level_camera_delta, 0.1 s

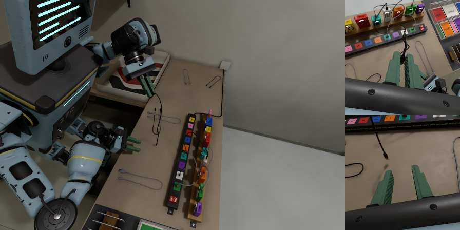R -105 684 411, 82 57 7, 7 2 -100, 32. L -46 402 477, 47 75 -46, -71 1 -71, 9. Base. Camera 767, 7 73 68, 100 -9 0

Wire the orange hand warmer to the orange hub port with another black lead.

R502508516499498493500 L500497500500500500491 B500500500
